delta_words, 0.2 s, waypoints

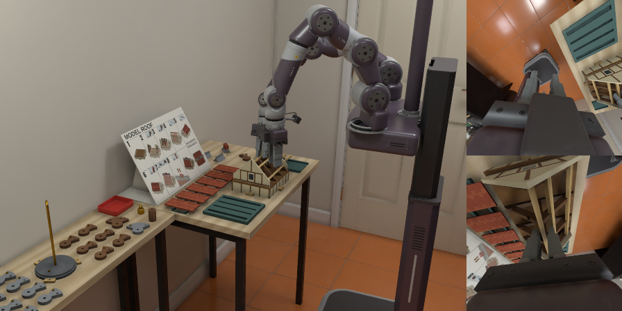R 117 811 2029, -11 95 -29, 89 -4 -46, 18. L 142 689 1665, 4 100 1, -35 1 94, 28. Base. Camera 948, 0 37 93, 100 0 0

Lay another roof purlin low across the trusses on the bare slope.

R right 8 up 27 tipaway 0 L right 0 B500500500
